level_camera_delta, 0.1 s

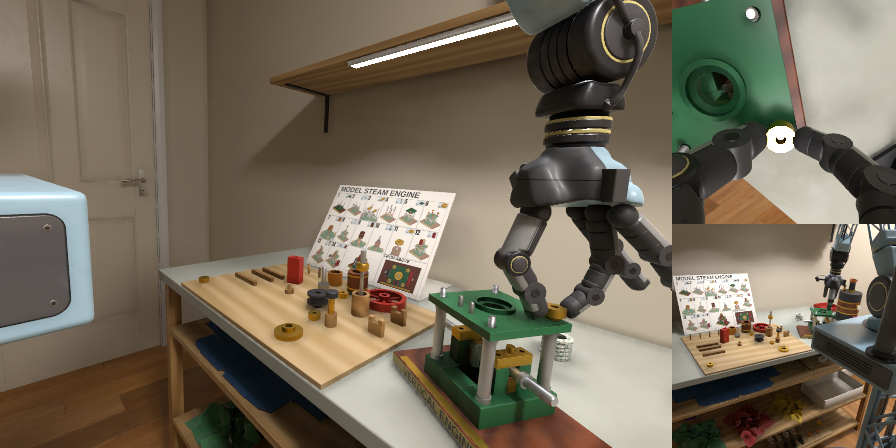R 268 132 369, 4 100 1, 100 -4 3, 19, tips 0 -25 176, 30 125 157, 0 17 177, -30 126 155. Camera 1096, 1 15 99, 100 -5 0

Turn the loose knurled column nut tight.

R498499499499548500485t500506498i500501499m500481492r500500500
